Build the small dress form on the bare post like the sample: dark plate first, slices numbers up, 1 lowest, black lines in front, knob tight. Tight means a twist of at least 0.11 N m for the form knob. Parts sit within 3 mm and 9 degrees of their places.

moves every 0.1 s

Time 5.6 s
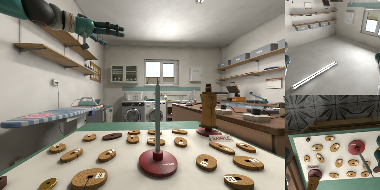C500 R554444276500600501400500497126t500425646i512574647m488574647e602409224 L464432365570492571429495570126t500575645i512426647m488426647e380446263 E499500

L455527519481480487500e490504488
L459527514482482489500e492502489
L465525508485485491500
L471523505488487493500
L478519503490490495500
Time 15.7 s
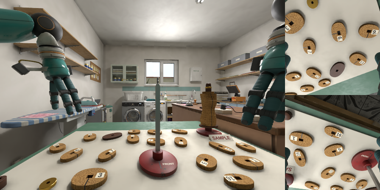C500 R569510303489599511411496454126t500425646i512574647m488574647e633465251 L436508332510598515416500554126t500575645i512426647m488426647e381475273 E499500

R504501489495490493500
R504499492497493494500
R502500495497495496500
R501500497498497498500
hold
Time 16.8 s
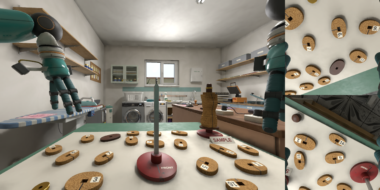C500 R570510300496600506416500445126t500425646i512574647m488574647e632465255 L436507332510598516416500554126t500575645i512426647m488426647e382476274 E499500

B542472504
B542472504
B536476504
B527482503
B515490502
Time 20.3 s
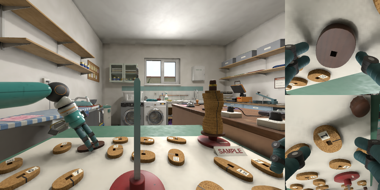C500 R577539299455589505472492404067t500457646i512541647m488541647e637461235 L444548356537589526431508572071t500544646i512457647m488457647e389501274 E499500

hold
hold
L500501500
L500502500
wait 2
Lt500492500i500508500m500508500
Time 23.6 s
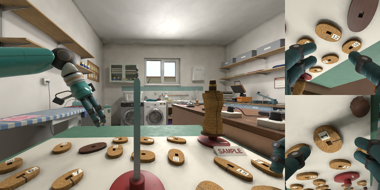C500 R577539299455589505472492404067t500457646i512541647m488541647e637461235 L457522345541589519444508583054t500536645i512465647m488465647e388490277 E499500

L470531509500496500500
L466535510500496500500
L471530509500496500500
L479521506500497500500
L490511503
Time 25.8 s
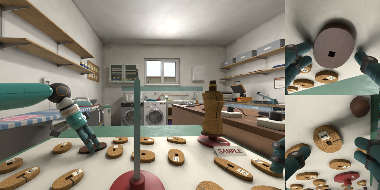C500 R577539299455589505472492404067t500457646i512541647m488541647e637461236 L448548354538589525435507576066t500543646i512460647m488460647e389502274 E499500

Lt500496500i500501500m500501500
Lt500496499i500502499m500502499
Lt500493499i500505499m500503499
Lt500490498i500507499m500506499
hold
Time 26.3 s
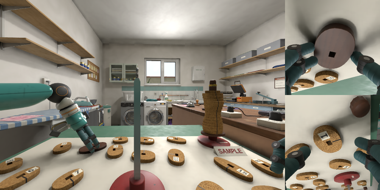C500 R577539299455589505472492404067t500457646i512541647m488541647e637461236 L448549354538589525435507576052t500536645i512466646m488470646e389502274 E499500

Lt500490499i500508499m500504500
Li500509499m500503500
Li500510499m500503500
L501500499
L501493499t500490499i500511499
L502482498
L506466495500502500500
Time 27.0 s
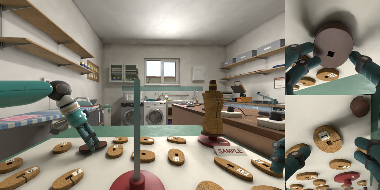C500 R577539299455589505472492404067t500457646i512541647m488541647e637460235 L448545353539589524435508576047t500534646i512464647m488475646e389500275 E499500

L512456491500504500500
L518450487500506500500t500493499i500514498m500501500
L522448483500508500500e502475509
L523448481499508500500
L524449480499508500500
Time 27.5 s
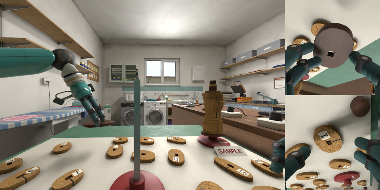C500 R577539299455589505472492404067t500457646i512541647m488541647e637461235 L458518346541589520444508583047t500534646i512465647m488476646e389489279 E499500

L526450479500509500500
L528451479500509500500
L529452478499509500500
L530453477499510500500
L532456476500511500500
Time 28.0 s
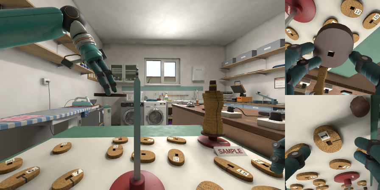C500 R577539299455589505472492404067t500457646i512541647m488541647e637461235 L474491333544589512459508591047t500534646i512465647m488476646e397477286 E499500

L534458474500511500500
L536461472500512500500
L535466473500512500500e526477511
L531474476499510500500
L523483482499508500500
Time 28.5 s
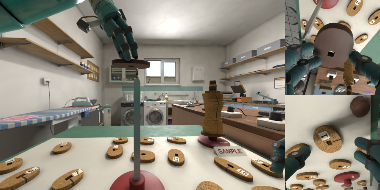C500 R577539299455589505472492404067t500457646i512541647m488541647e637461235 L492472318545589503479508597047t500534646i512465647m488476646e411465293 E499500

L512492491
L503498498500501499500
hold
hold
L500503487500500499500
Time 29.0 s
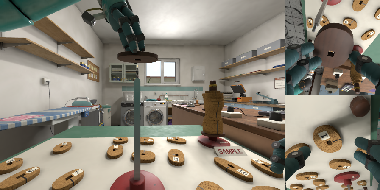C500 R577539299455589505472492404067t500457646i512541647m488541647e637461235 L495470316545589501483508598047t500534646i512465647m488476646e414464294 E499500

L500507475500499499500
L499513476500499499500
L499516483
L500515491
L500513497
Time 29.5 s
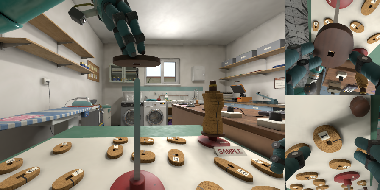C500 R577539299455589505472492404067t500457646i512541647m488541647e637461235 L495476306547589501482508598047t500534646i512465647m488476646e409469292 E499500

L500514500
L500516500
L500517500
L500518500
L500522500
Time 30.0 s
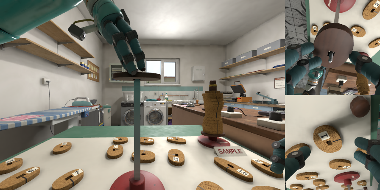C500 R577539299455589505472492404067t500457646i512541647m488541647e637461235 L495484306546589501482508598047t500534646i512465647m488476646e407475291 E499500

L500527500
L500537500
L500545500500500499500e489525492
L500549499
L500549499
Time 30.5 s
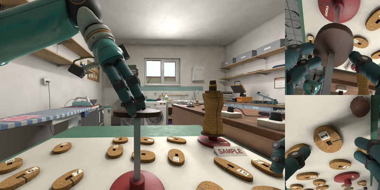C500 R577539299455589505472492404067t500457646i512541647m488541647e637461235 L495504306547588501482508598047t500534646i512465647m488476646e402487288 E499500

L500550499
L500550499t500489498i500511498m500501500
L500549498t500490498i500504500m500502500
L498564499
R500500504 L501501504501500500500t500487498m500502500
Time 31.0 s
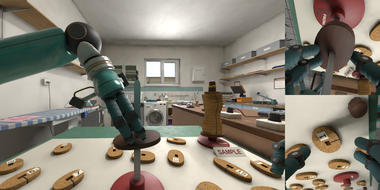C500 R577539299455589505472492404067t500457646i512541647m488541647e637461236 L496519307549587501482510598043t500535646i512473639m488477646e400495286 E499500

hold
R500498501 Li500506503
hold
hold
L502505500
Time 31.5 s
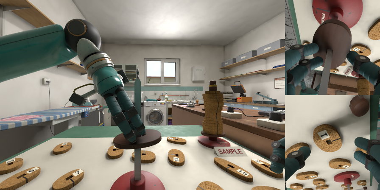C500 R577539300455589505472492404067t500457646i512541647m488541647e637461236 L496517307550587501482510598039t500530646i512472644m488478645e401495285 E499500

L502504500
L502503499
hold
L501502500
Lt500494499i500505501m500499500
L500501500
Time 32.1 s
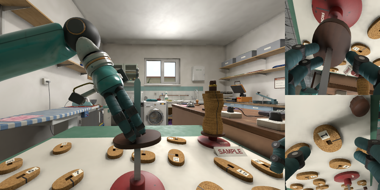C500 R577539299455589505472492404067t500457646i512541647m488541647e637461235 L495517307550587501482509598037t500529645i512473645m488478645e400494285 E499500

L500501500
L500500500
Lt500495499i500505500m500501500
L500500499500500499500t500498500i500502500m500498501
L500499498t500507501i500493501m500491501
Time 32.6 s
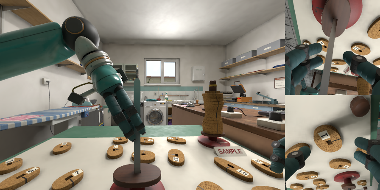C500 R577539299455589505472492404067t500457646i512541647m488541647e637461235 L495517307550586502482509598031t500524645i512477646m488478646e400494285 E499500

L500500498500500499500t500514501i500486501m500486501
L501500498t500513500i500487500m500487500
L501500498500501499500t500508500
L500500498500501498500m500496500
L500500498
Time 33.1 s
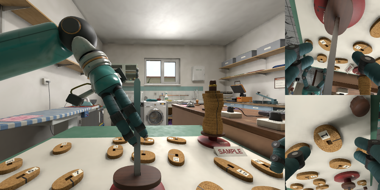C500 R577539299455589505472492404067t500457646i512541647m488541647e637461235 L496517306552585501483509598060t500539646i512462646m488463647e399495284 E499500

L500500497500500499500
L500501498
L500504500
L500505500
L500505500t500497500i500502500m500503500
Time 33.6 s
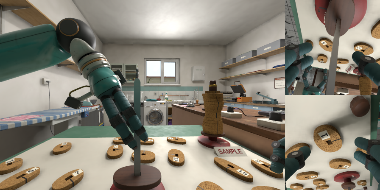C500 R577539299455589505472492404067t500457646i512541647m488541647e637461235 L496518305553585501483509598060t500539646i512462646m488462647e398496283 E499500

L500503501t500495500i500505500m500505500
L500502503t500495500m500505500
Lt500495500i500505500m500505500
Lt500495500i500505500m500505500
Lt500499500i500501500m500501500
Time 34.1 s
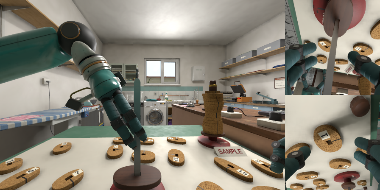C500 R577539299455589505472492404067t500457646i512541647m488541647e637461235 L496519306553585501483509598046t500532646i512469646m488469647e398497283 E499500

Lt500495499i500503500m500504499
Lt500499500i500501500m500501500
Lt500496500i500503500m500503500
Lt500501500i500501500m500500501
Lt500501500i500501500
Lt500503500i500498500m500497500
Lt500511500i500490500m500490499
Lt500513500i500488500m500487499
Li500490500m500490500
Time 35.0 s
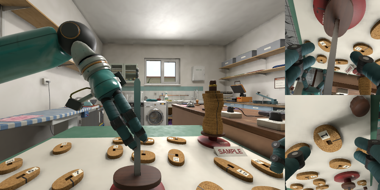C500 R577539299455589505472492404067t500457646i512541647m488541647e637461235 L496519306553585501483509598058t500538645i512463647m488463646e398497283 E499500

hold
L500499500
hold
L491492500
L479484500t500501500i500499500m500499500
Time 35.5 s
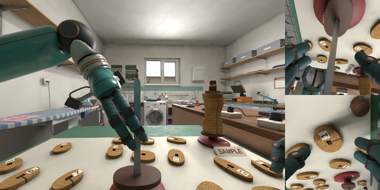C500 R577539299455589505472492404067t500457646i512541647m488541647e637461235 L494517306553585501483509598068t500543645i512458646m488458647e397496283 E499500

L465482497
L455487494i500499500m500499500
L451504488499500502500
L452523484499499503500
L453533481499499503500
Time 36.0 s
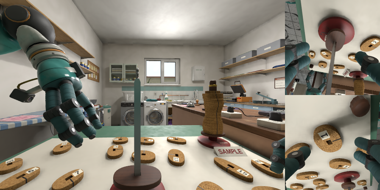C500 R577539299455589505472492404067t500457646i512541647m488541647e637461235 L473515302552586501482509598069t500544645i512458646m488458647e379492267 E499500

L452534480500499503500e464493447
L452534481500499503500e468486446
L453534481499499503500
L459530483499499503500
L468523487
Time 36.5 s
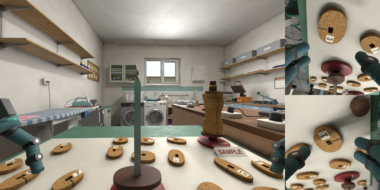C500 R577539299455589505472492404067t500457646i512541647m488541647e637461235 L445535291546589502480508598069t500544645i512458646m488458647e363486239 E499500

L481514492
hold
L499501500
hold
L500500500
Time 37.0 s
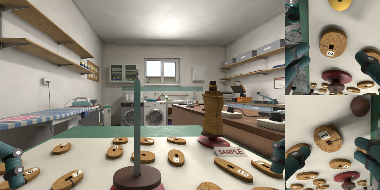C500 R577539299455589505472492404067t500457646i512541647m488541647e637461235 L440539289546589502480508598069t500544645i512458646m488458647e361482234 E499500

R494505504500501500500
R487512508
R486517508500501500500
R488519507500502500500
R493516504
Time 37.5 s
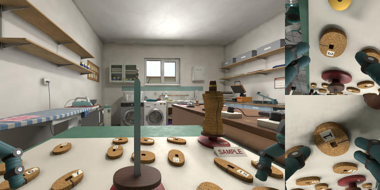C500 R571547303455589506470491405067t500457646i512541647m488541647e637471240 L440539289546589502479508598069t500544645i512458646m488458647e361482234 E499500

R498511501
R500506500
hold
hold
Rt500502500i500498500m500498500
Rt500511500i500489500m500489500
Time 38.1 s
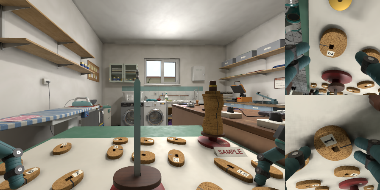C500 R571549303455589507470492405065t500458646i512540647m488540647e637473241 L440539289546589502479508598069t500544645i512458646m488458647e361482234 E499500

Rt500512500i500488500m500488500
Rt500512500i500489500m500489500
Rt500502499i500498499m500498499
Rt500505499i500496499m500498499
Rt500509498i500494499m500495499
Ri500494499
Rt500510498i500492498m500494499
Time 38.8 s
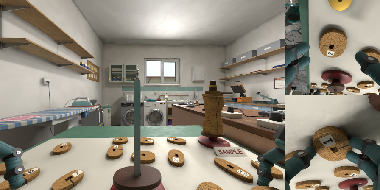C500 R571549303455589506470491405046t500467645i512533647m488528646e637473241 L440539289546589502479508598069t500544645i512458646m488458647e361482234 E499500

Rt500510498i500490498
Ri500489498m500498500
hold
R500495500
R500487500
R495475501t500508498m500498499
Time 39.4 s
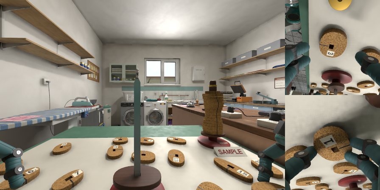C500 R571545303455589506470491405045t500468645i512533647m488526646e637472241 L440539289546589502479508598069t500544645i512458646m488458647e361482234 E499500

R488464503
R479456505
R472453506
R468453507
R467453508500499499500e490503528
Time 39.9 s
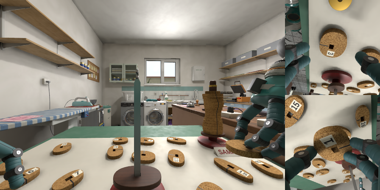C500 R557520306455589506470491405044t500468645i512533647m488524645e635470247 L440539289546589502479508598069t500544645i512458646m488458647e361482234 E499500

R465454508e486503534
R464455508500500500500
R463458508
R462456509
R460459509
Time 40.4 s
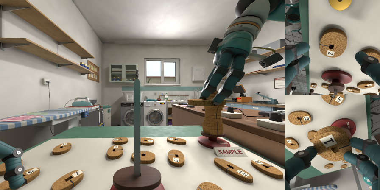C500 R537496310455589506470491405044t500468645i512533647m488524645e624471268 L440539289546589502479508598069t500544645i512458646m488458647e361483234 E499500

R458461509501500500500
R456463509
R455464509e458480533
R453467509
R452471509
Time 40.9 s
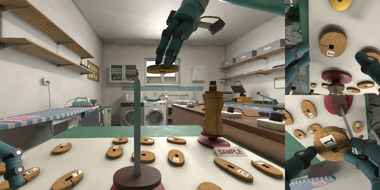C500 R512476315455589506471491405044t500468645i512533647m488524645e601462288 L440539289546589502479508598069t500544645i512458646m488458647e361482234 E499500

R457477508501500500500
R466484507
R480491504
hold
R500500500
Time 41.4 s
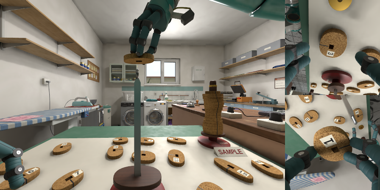C500 R500470317455589506470492405044t500468645i512533647m488524645e586457294 L440539289546589502479508598069t500544645i512458646m488458647e361482234 E499500

hold
hold
R500502491
R500505478499500501500
R499510474e511502496
